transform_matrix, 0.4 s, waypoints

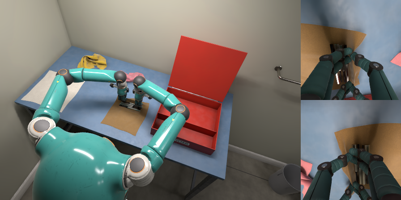R 551 -49 43, 13 0 -99, -99 -1 -13, 0, tips 0 -4 143, 12 4 145, -12 4 146. L 546 65 44, 14 0 -99, 99 0 14, 0, tips 0 7 147, 12 -5 147, -12 -5 147. Base. Camera -148 -302 1053, 59 16 -79, 35 -94 7
right matrix: 0.013 -0.992 0.128 0.551 -1.000 -0.013 0.002 -0.049 0.000 -0.129 -0.992 0.043; gripper: 0.000; thumb: 0.000 -0.004 0.143; index: 0.012 0.004 0.145; middle: -0.012 0.004 0.146
left matrix: 0.002 0.990 0.144 0.546 1.000 -0.002 0.000 0.065 0.000 0.144 -0.990 0.044; gripper: 0.000; thumb: 0.000 0.007 0.147; index: 0.012 -0.005 0.147; middle: -0.012 -0.005 0.147
base: 0.000 0.000 0.000

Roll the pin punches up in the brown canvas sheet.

right matrix: 0.013 -0.997 0.073 0.557 -1.000 -0.013 -0.001 -0.060 0.002 -0.073 -0.997 0.041; gripper: 0.040; thumb: 0.000 -0.029 0.145; index: 0.012 0.028 0.148; middle: -0.012 0.029 0.147
left matrix: 0.001 0.991 0.137 0.547 1.000 -0.001 0.001 0.065 0.001 0.137 -0.991 0.044; thumb: 0.000 -0.011 0.138; index: 0.012 0.007 0.141; middle: -0.012 0.008 0.141
